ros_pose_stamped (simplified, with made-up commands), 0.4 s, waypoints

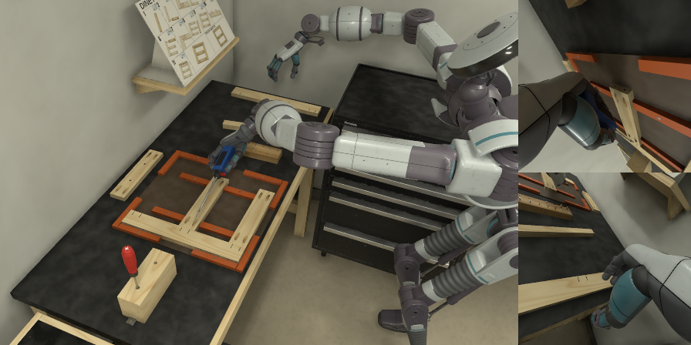R 680 -699 110, 5 3 -100, 86 51 6, 69, tips 21 13 153, 30 103 154, 6 103 154. L 851 -53 93, 25 93 -28, -80 36 48, 35, tips 23 -31 153, 29 -87 155, 5 -86 154. Base. Camera 613 1142 1154, 7 -74 -66, -99 -11 3
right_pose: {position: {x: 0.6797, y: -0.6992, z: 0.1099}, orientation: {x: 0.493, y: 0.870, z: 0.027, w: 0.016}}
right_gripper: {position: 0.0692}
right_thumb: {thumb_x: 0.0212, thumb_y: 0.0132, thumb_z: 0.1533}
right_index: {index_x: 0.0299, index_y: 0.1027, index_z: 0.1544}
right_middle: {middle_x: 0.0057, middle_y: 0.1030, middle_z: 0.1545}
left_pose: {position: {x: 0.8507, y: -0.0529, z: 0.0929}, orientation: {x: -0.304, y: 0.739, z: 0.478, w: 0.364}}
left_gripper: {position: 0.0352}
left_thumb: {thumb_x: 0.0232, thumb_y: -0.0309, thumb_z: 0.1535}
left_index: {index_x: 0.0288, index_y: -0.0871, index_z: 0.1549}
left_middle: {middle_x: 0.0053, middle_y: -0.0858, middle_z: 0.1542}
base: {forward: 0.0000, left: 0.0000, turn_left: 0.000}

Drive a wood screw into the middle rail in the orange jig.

right_pose: {position: {x: 0.6785, y: -0.6996, z: 0.1102}, orientation: {x: 0.493, y: 0.869, z: 0.027, w: 0.017}}
right_thumb: {thumb_x: 0.0212, thumb_y: 0.0133, thumb_z: 0.1534}
right_index: {index_x: 0.0299, index_y: 0.1025, index_z: 0.1544}
right_middle: {middle_x: 0.0057, middle_y: 0.1034, middle_z: 0.1545}
left_pose: {position: {x: 0.8498, y: -0.0518, z: 0.0884}, orientation: {x: -0.303, y: 0.739, z: 0.476, w: 0.368}}
left_gripper: {position: 0.0199}
left_thumb: {thumb_x: 0.0247, thumb_y: -0.0661, thumb_z: 0.1421}
left_index: {index_x: 0.0294, index_y: -0.0632, index_z: 0.1478}
left_middle: {middle_x: 0.0059, middle_y: -0.0740, middle_z: 0.1505}
base: {forward: 0.0000, left: -0.0002, turn_left: 0.000}
